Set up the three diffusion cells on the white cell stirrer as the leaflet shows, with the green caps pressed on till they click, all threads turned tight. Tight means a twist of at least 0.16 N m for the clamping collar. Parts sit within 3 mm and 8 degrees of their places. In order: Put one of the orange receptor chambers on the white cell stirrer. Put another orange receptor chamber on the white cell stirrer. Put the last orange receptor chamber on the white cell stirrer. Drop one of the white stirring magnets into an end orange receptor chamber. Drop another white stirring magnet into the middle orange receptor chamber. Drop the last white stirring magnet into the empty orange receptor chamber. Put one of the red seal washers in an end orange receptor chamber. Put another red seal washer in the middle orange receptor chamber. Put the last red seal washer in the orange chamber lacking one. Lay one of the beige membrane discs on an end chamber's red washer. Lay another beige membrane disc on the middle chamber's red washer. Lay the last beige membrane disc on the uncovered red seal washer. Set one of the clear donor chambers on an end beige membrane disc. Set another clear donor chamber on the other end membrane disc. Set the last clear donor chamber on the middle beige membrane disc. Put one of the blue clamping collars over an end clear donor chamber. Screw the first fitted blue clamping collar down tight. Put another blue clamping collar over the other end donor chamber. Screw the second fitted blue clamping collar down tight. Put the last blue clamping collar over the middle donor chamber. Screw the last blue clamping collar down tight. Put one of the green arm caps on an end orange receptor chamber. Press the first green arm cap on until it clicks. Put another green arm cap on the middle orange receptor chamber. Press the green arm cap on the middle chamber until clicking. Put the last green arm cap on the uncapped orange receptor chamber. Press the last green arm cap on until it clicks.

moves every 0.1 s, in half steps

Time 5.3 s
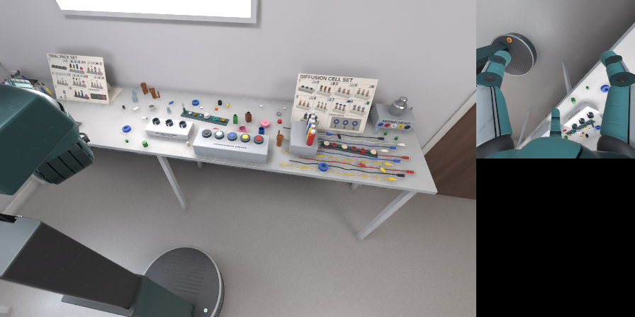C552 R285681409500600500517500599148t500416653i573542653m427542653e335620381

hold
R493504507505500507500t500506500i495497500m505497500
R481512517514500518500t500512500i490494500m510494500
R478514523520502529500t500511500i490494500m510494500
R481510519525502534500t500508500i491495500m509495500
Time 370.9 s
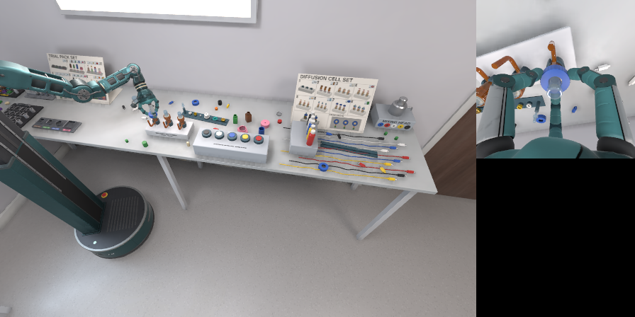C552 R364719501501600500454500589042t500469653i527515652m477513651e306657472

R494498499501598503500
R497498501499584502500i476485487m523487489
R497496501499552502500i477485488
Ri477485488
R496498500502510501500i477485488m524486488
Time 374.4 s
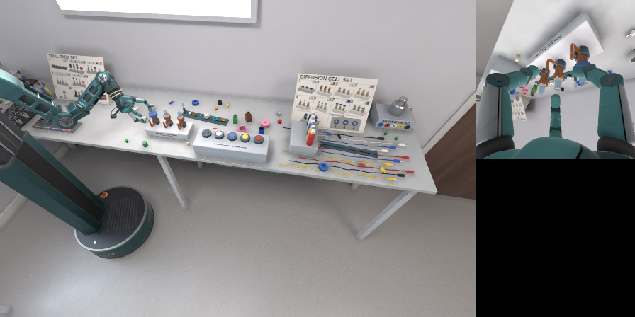C552 R362705477545587521486483598063t500460653i534520652m466520653e284678447

R495500390487510502500
R495500390488512505500
R496500392490514506500
R495500390490516506500
R497500391490516506500
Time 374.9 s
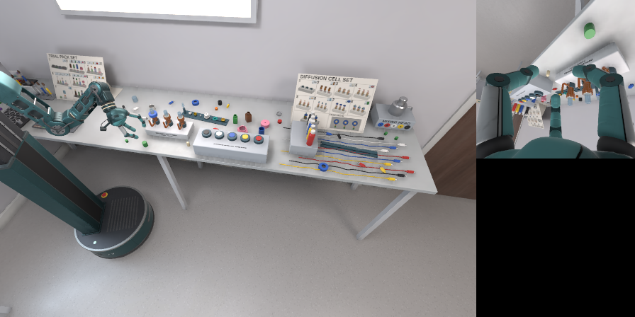C552 R360705448543590509498492600063t500460653i534520652m466520653e280681439

R497500391491516509500
R497500391491516511500
R498498389492516514500
R498500389491516516500
R498502389493516517500
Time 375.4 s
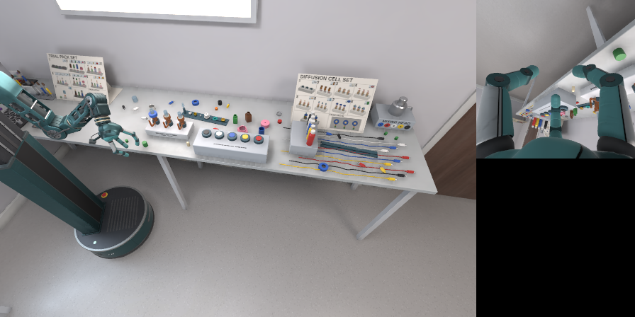C552 R359705419534594497512499599063t500460653i534520652m466520653e283680433

R497508398497514519500
R497520414501512523500
R499532436505508528500
R502536460506502531500
R503534479505498528500
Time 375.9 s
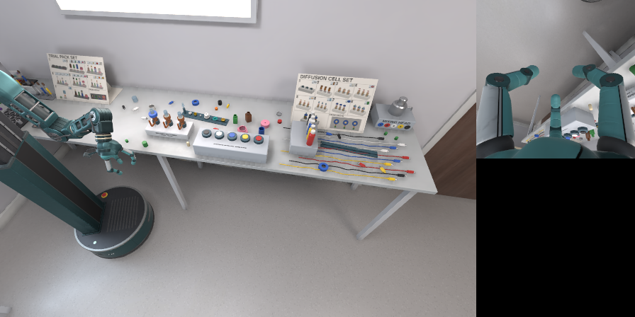C552 R358711399512599497520501598063t500460653i534520652m466520653e293677426

R502532492505496524500
R501526498505498516500
R500514500
hold
hold
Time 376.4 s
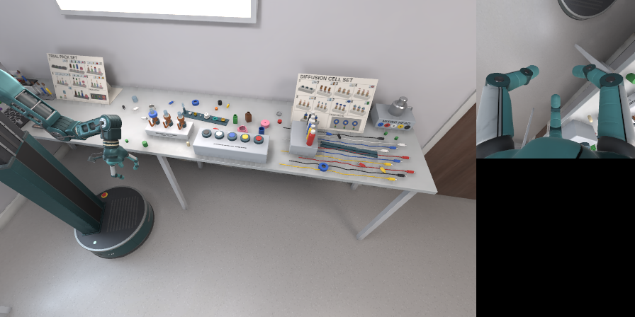C552 R358716398500600500518500598063t500460653i534520652m466520653e298675425

hold
hold
hold
R502500501
hold
R502500501
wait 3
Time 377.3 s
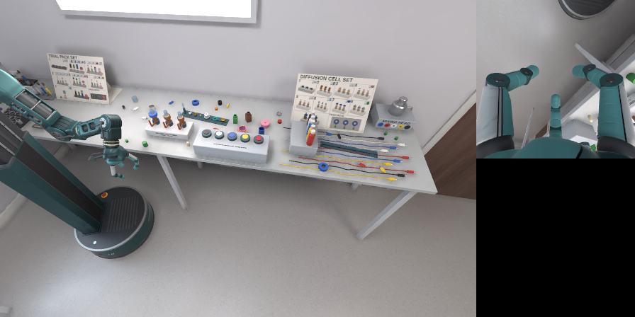C552 R358716398500600500518500598063t500460653i534520652m466520653e298675425

B493500492
B480500477
R497498496 B464501459
B451503444
R486494493 B442503434
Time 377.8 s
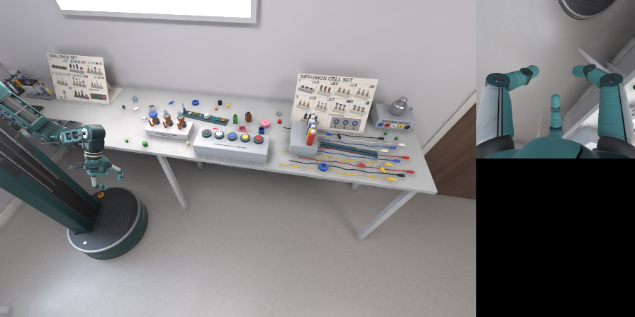C552 R339717381499600500531500595063t500460653i534520652m466520653e285674417

B439504433
B441504435
B448503442
B459502456
B474501472
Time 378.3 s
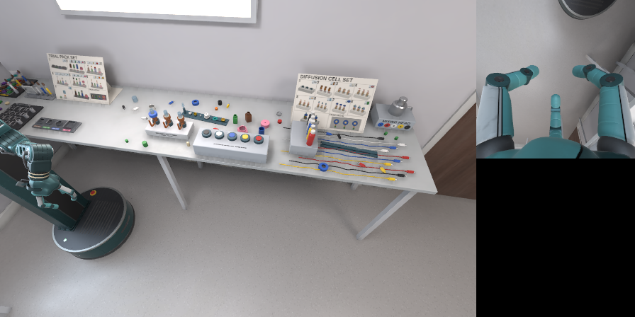C552 R300716360500600500549500587063t500460653i534520652m466520653e254675405

B490501487
R510504502 B503500497
B512500497
B519500493
B527500489
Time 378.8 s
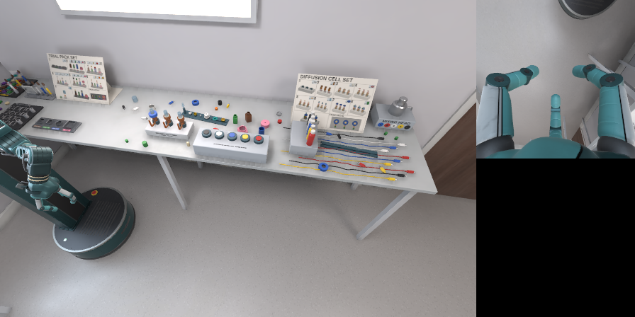C552 R304716358500600500551500586063t500460653i534520652m466520653e255675404

B534500485
R500500498 B540500482
B547499479
B553499477
R502502498 B558499476
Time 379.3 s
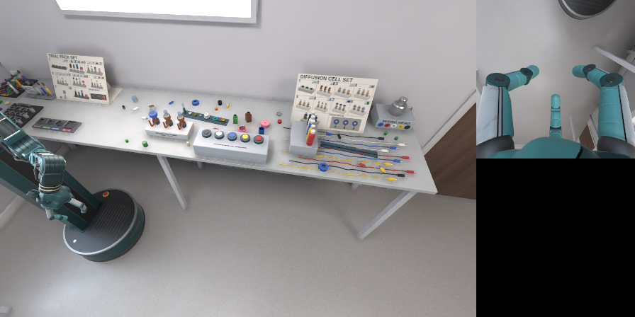C552 R321716347500600500557500582063t500460653i534520652m466520653e275675396

B562499476
B567499473
B570498472
B573498470
B575498470
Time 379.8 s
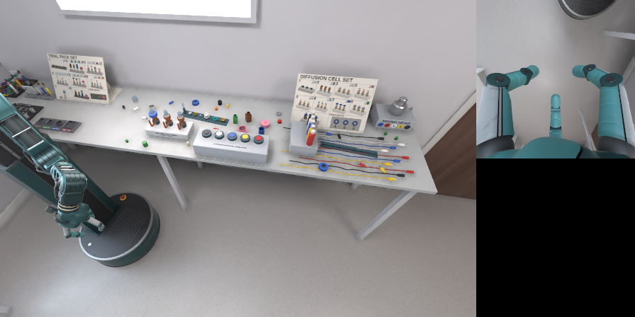C552 R348716328500600500565500576063t500460653i534520652m466520653e305675382

B576498471
B575498470
B575498470
B574498470
B571498471
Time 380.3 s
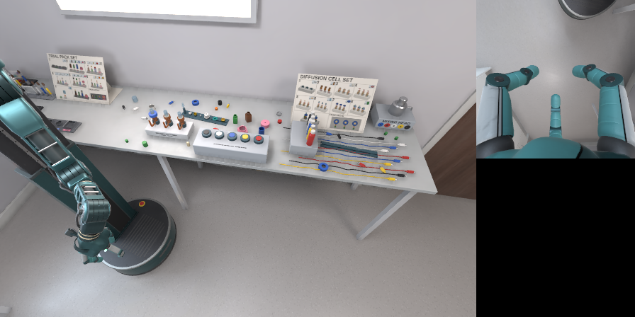C552 R375716304500600500572500569063t500460653i534520652m466520653e338675363

B569498473
B565498475
B560498477
B555499479
B550499482
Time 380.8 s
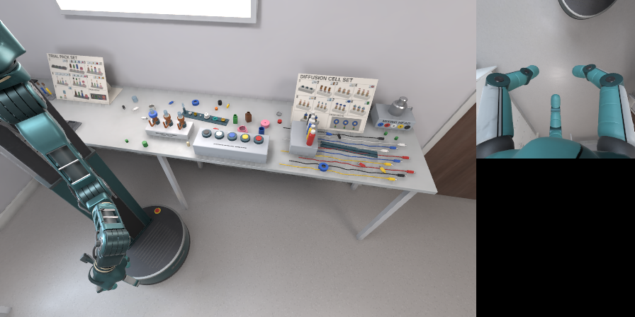C552 R395716283500600500578500562063t500460653i534520652m466520653e364675344

R498498502 B544499483
B537499484
B530499488
B523499492
B516500496
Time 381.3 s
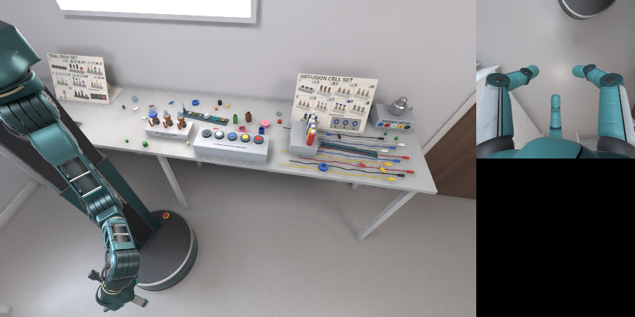C552 R404716271500600500581500558063t500460653i534520652m466520653e378675333

B508500499
B504500502
B506500508
B512500517
B519500526
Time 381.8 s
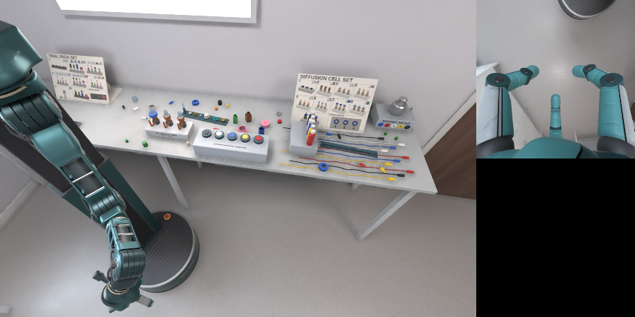C552 R410716272500600500579500561063t500460653i534520652m466520653e383675331

B526500535
R508504498 B533501544
B538502552
R504500501500498500500 B543502558
B547502562
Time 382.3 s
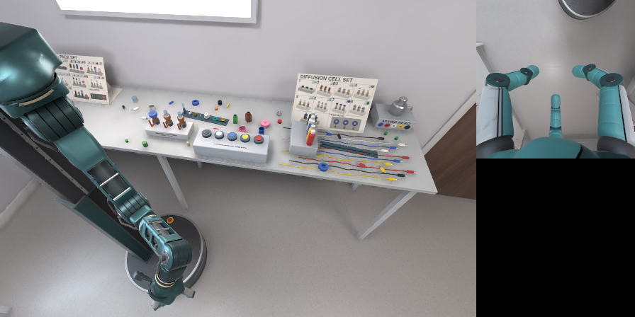C552 R443716276500600500567500574063t500460653i534520652m466520653e404675330

B552503569
B555504576
R504502502 B559504580
B561505581
B564505584
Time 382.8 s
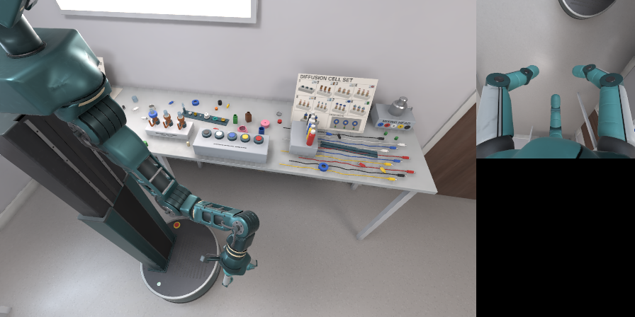C552 R493716296500600500544500590063t500460653i534520652m466520653e439675337

B565506586
B566506587
B566506586
B565506584
B565506584
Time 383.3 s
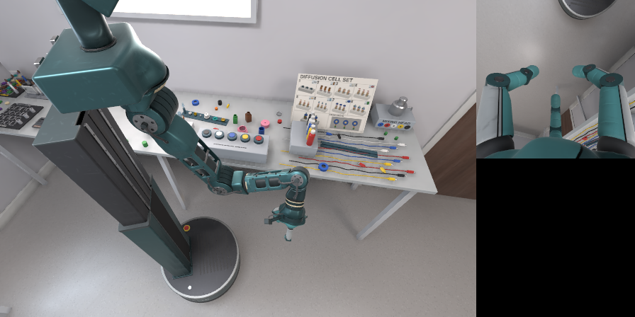C552 R540716334500600500514500599063t500460653i534520652m466520653e476675356

B562505581
B560505577
B557505574
B554504570
B549504562
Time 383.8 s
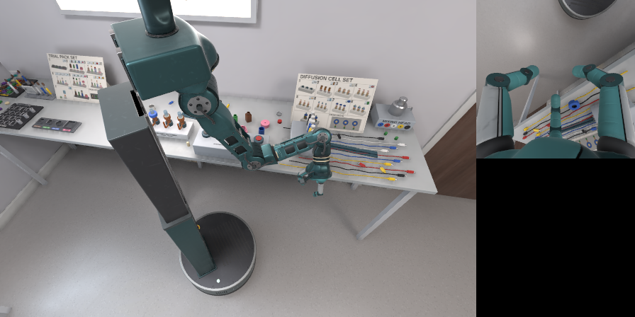C552 R571716378500600500487500599063t500460653i534520652m466520653e503675382

B545503557
B540503551
R497498497 B535502543
B528502536
B522502528
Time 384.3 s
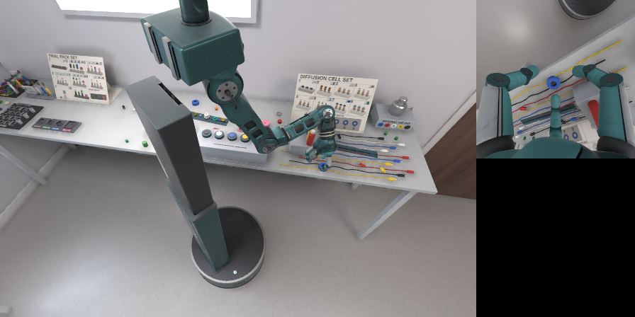C552 R583716409500600500470500595063t500460653i534520652m466520653e516675402

B516501520
R498498497 B510501511
hold
R500498496
hold
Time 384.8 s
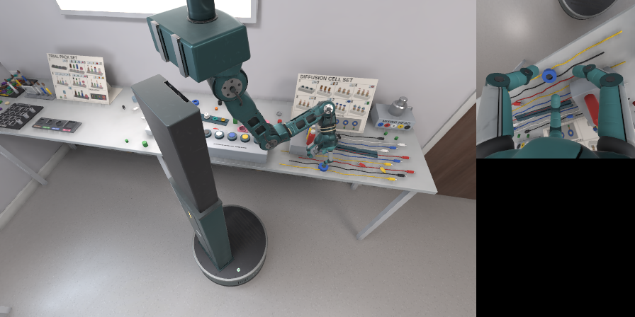C552 R585716413500600500468500595063t500460653i534520652m466520653e519675407

hold
hold
hold
hold
hold
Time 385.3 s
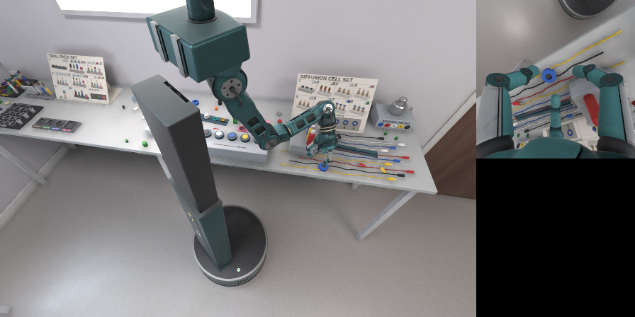C552 R585716414500600500467500594063t500460653i534520652m466520653e519675407

hold
R525506513500498500500
R548516529
R563538536500496500500
R562560535
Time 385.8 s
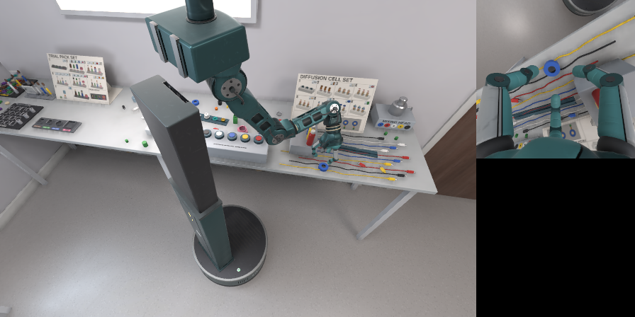C552 R594722419499600500465500594063t500460653i534520652m466520653e526670411

R543574523
R519574512
R505566504
R501550502
R500528500
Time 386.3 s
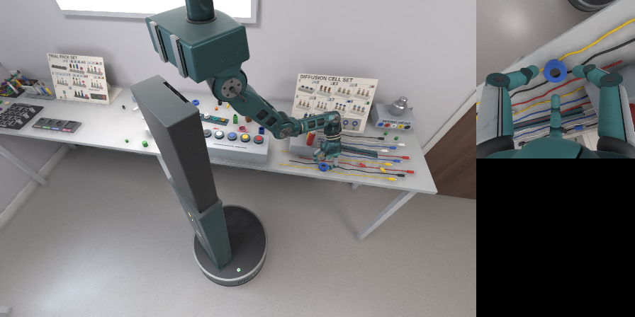C552 R598738421500600500465500594063t500460653i534520652m466520653e533665414

hold
hold
hold
hold
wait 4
R500518500
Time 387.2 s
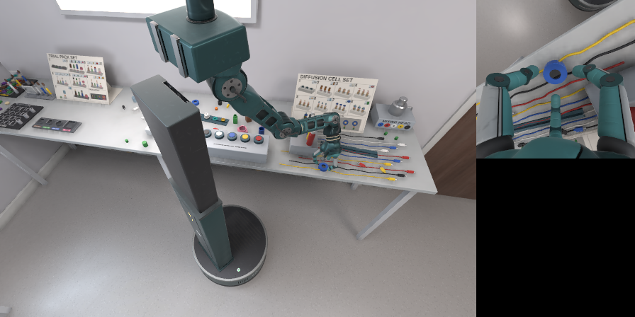C552 R598738421500600500465500594063t500460653i534520652m466520653e533665414

R502536499497500499500
R502540499
R503532501
R500518500
R500506500
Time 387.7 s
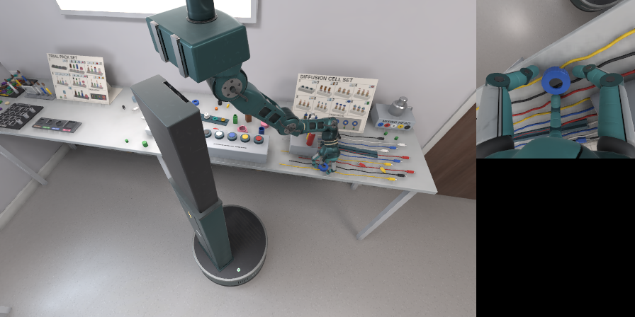C552 R599746421500600499465501594063t500460653i534520652m466520653e537661415

hold
hold
Rt500504500i498499500m503498500
Rt500506500i496498500m505497500
Rt500506500
